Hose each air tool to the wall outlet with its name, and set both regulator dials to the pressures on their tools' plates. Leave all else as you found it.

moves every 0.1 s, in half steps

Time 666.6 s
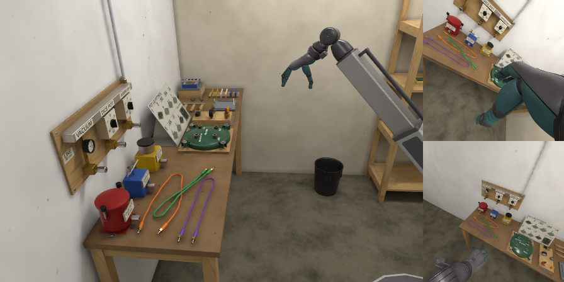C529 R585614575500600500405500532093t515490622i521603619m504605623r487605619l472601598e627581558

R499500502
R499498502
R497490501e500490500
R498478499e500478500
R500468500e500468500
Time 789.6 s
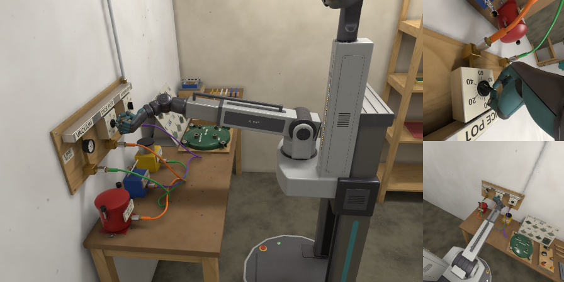C529 R389638556403477492489569429000t516539604i519558604m507532569r492528565l483531556e466631574

R541504516527500496500t501495500i500503500m500501507r500500503l500500502
R531504534545502492500t501492501i499507501l500500506
R516506547561504489500m500502512r500502509l500500508
R507504555568506487500t501496500m500502507r500502506l500501510
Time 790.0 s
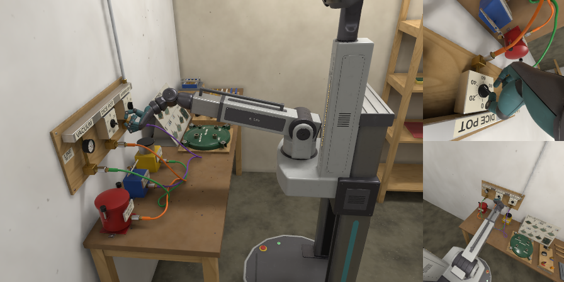C529 R396639561402486487493588454001t517533605i518563605m507533577r492528569l482531561e472625574

R504504556570508488500m500503506r500501505l500501505
R504504556571508490500m500501503r500501503
R505506554571506490500m500501503r500501503l500501502
R505506554571506490500m500501503l500501503
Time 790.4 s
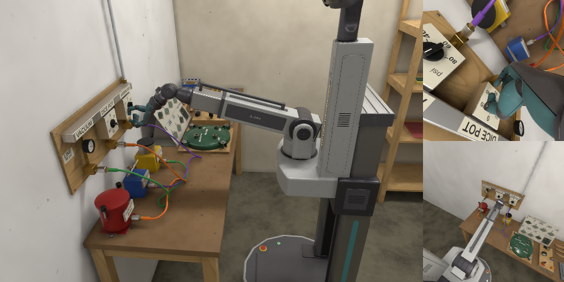C529 R398640573401501488500600504003t518532604i518565605m507535583r492530575l482532566e472619572

R505506554570508492500r499501503l500500505
R505506554570508492500m499501502
R505506554571508494500m499500502l500500502
R503506554571506494500l500500501
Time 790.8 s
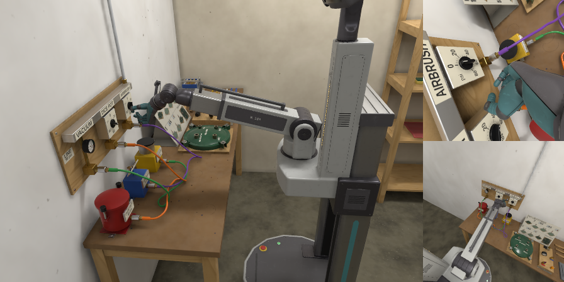C529 R400642585401511495507584553004t518531604i518565605m506536586r491531578l482532570e472621567

R504508552571506494500m500500501
R506510553571506494500
R506510553571504496500
R506510553571504496500
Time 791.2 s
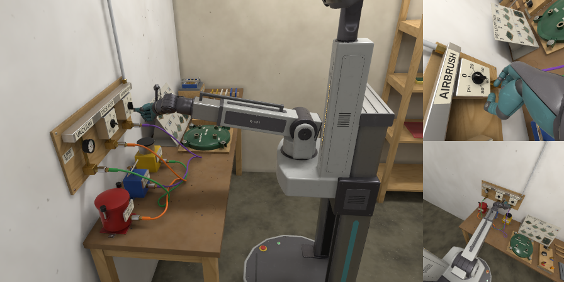C529 R402643597401516505512546588004t518531604i518565605m506536587r491531578l482532570e473630566

R504510550568504498500
R494508542558502498500
R484508535545500498500
R473506525526500498500
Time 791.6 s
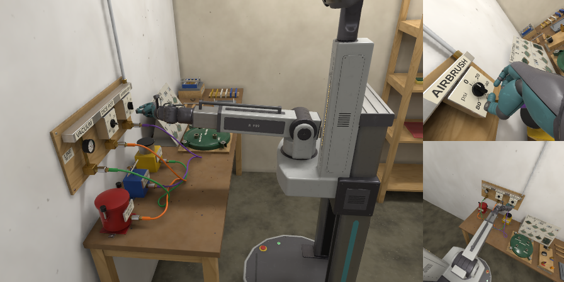C529 R402645605402515512514508599004t518531604i518565605m506536587r491531578l482532570e472642569

R466504514511502499500
R466500506
R472500503t500502500i500498500
R480500504t500505500i501495499
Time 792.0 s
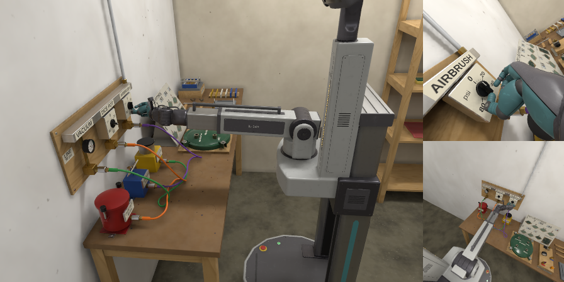C529 R395645608402514514514499599004t518532604i518565605m506536587r491531578l482532570e465643571

R488502504
Ri501495499
Ri500495499
Rt500497500
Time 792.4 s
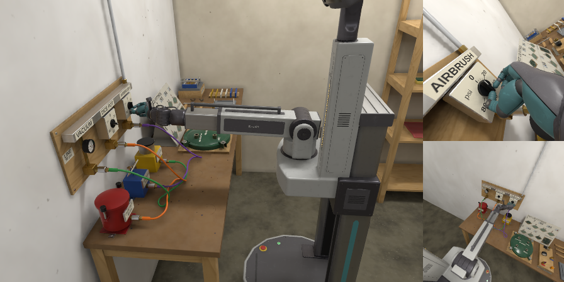C529 R393645608402514514514500599000t518536605i519559604m506536587r491531578l482532570e463643571

Ri501496499
Rt500503498i501496498
Rt502515492i503487491m500499497r500499496l501500498
R498500499t503524484i504481483m500498496l502499496
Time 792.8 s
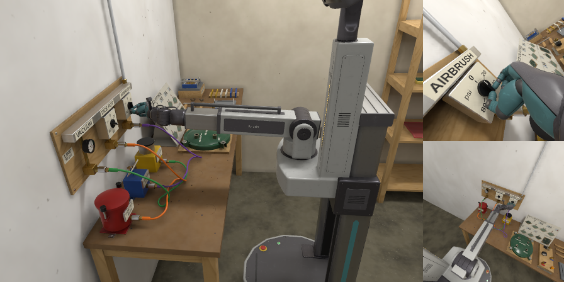C529 R393645608402514514514500599000t518535604i520556603m506536587r491531578l482532570e463643571

R499500497t503524482i505480481m500498496
Rt504525481i506478480m500498496r501499496l502500496
Rm500498496r501499496l502499496
R498500499500500500500m500499496r500499496
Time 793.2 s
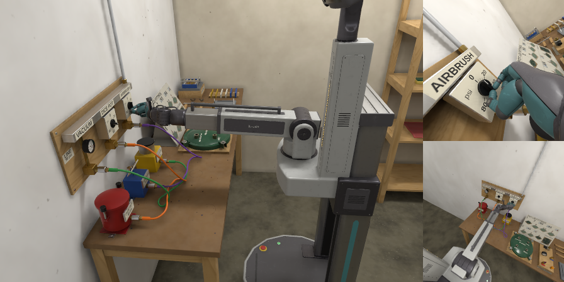C529 R393645608402514514514500599000t518538604i519555603m506534581r492530574l483531564e464643571

R497500501i506478479m500499496r500499496l501499496
R498500499493502502500m501499496r500499496l500500497
R496500499480502502500m501499496r500499496l500500497
R497498495461500504500m500499496r500499496l500500498
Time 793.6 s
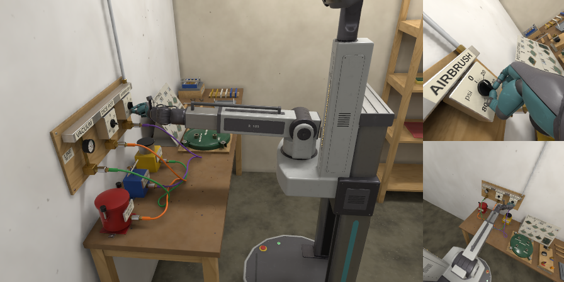C529 R393645608402514513514507599000t518539604i519555603m507532576r492529570l484530560e464642571

R496498492436500508500m500499496r500499496l500500498
R496496488416502512500
R496494488403502512500t505524480m500500497r500500496l500501499
R495490490401500511500
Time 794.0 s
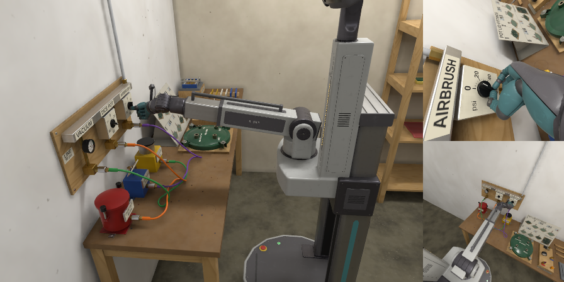C529 R393645606401511506511561578000t516539604i519555603m507532572r492528566l483530558e464629575

R496488492406498511500
R496488494423498510500m500501498r500501498l501500500
R496490499447500507500
R496492501469500504500
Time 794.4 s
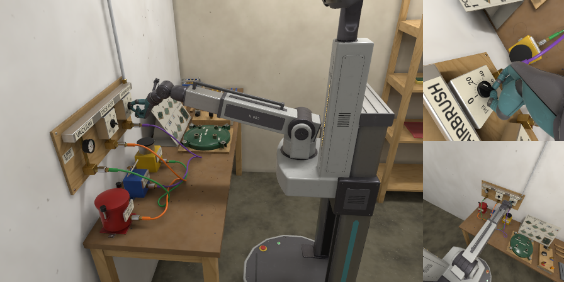C529 R393643604400505501505594534000t516539604i519556604m507533570r492529565l483531557e465621585

R497494501487500502500
R497496503
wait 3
R499496502t503514491i503487491
R503496503t500501500i500501500r500500501
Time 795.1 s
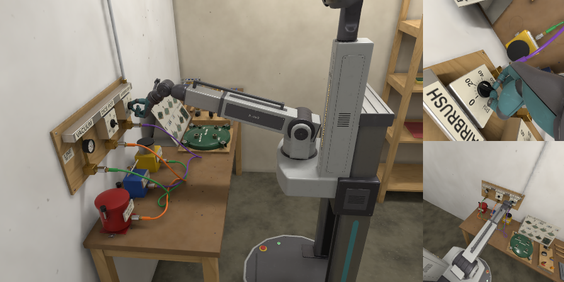C529 R393643604400504500504596528000t516539604i519556604m507533570r492529565l483531556e465621587

R515498501t500499500r500500501
R528498499r500500499
R546498496r500500499
R559496494t501497500i500503501m500500505r500500503l500500502
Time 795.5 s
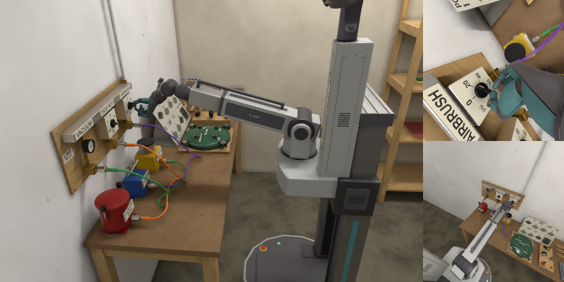C529 R398642603400503501503596528000t516538604i519557604m507533570r493529565l484531557e471620586

R575492491t501493501i499506501m500501505r499499505l499500508
R585486491t501491500i498509501m499502511r499502509l499500507
R590484490t500489501i498510501r499502507l499501509
R585486491t499489501i498511501r500501504l500501506
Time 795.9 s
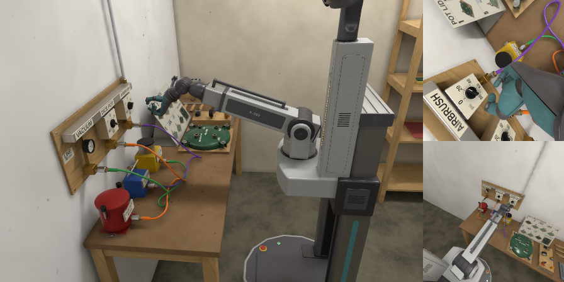C529 R414640601400504501504596528003t517531605i518564605m507534578r492529572l482531563e488619583

R566488493t500490501i499510500m500501503r500501503l500501503
R544492496t500495500m500501503r500501503l500501502
R521496501m500501503l500501502
Rm500501503l500501503
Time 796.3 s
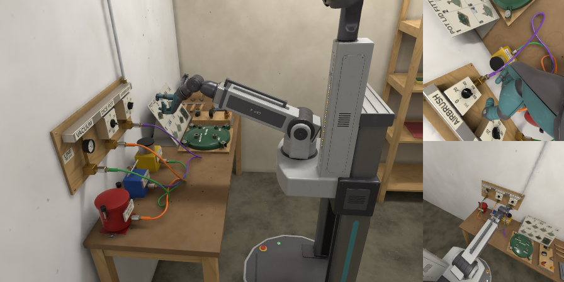C529 R427637599400504501504596528019t517521605i517575605m506535583r492531577l482532568e499618581

Rm500501503
hold
R497500501l500500501
Rm500500501
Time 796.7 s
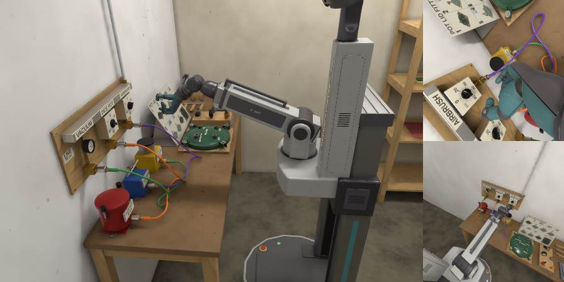C529 R427637599400504501504596528020t517521605i517575605m506536586r492531578l482532570e499618581

hold
hold
hold
hold
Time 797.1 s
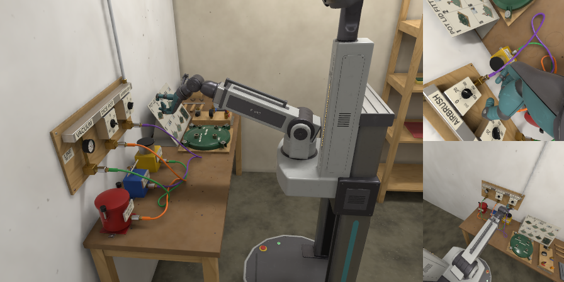C529 R427637599400504501504596528020t517521605i517575605m506536587r492531578l482532570e499618581

hold
hold
hold
hold
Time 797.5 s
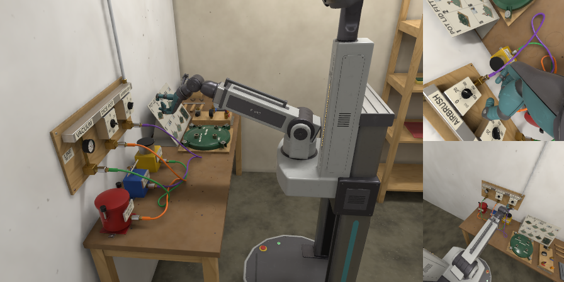C529 R427637599400504501504596528020t517521605i517575605m506536587r492531578l482532570e499618581

done
